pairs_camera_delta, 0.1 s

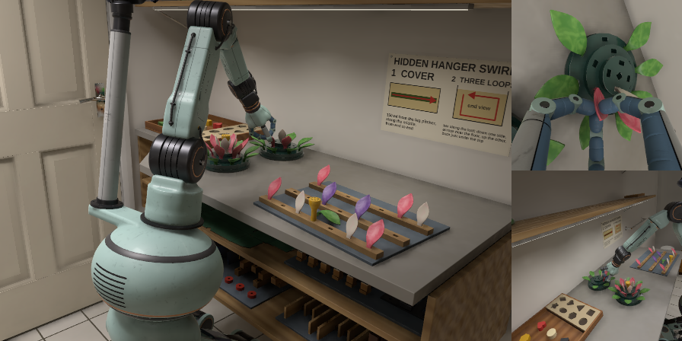R 48 -120 1688, 38 67 63, 91 -14 -40, 4, tips 0 -10 132, 10 6 133, -8 4 132. Base. Camera 499, 2 -95 -32

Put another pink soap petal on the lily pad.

position x=+0 y=+4 z=+2 grip=-4 thumb thumb_x=+0 thumb_y=+2 thumb_z=-2 index index_x=-8 index_y=-6 index_z=-7 middle middle_x=+4 middle_y=+2 middle_z=-2 | base forward=+0 left=+0 turn_left=+0.0
